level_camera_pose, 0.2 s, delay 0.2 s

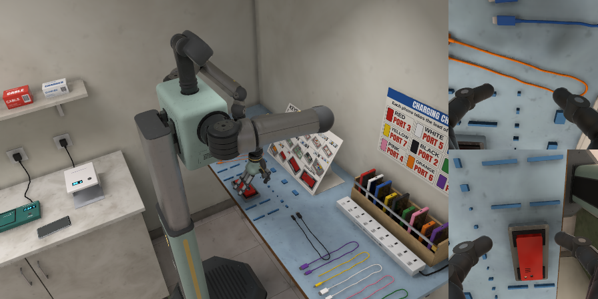R 37 1094 1214, -1 100 0, -90 -1 -43, 69, tips 0 -44 143, 23 99 132, 0 42 144, -23 99 132. L -22 1142 1584, 0 100 0, 91 0 42, 64, tips 0 42 140, 23 -103 129, 0 -39 141, -23 -103 129. Base. Camera 2066, -6 59 81, 99 10 0
R509773554499600500410499457069t500500500i500500500m500500500r500500500 L495786646500600500591500542064t500500500i500500500m500500500r500500500 B500500500

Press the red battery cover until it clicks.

R511773552499600500410499457070t500500501i500504496m500501501r500504496 L494786646500600500591500542064t500499499
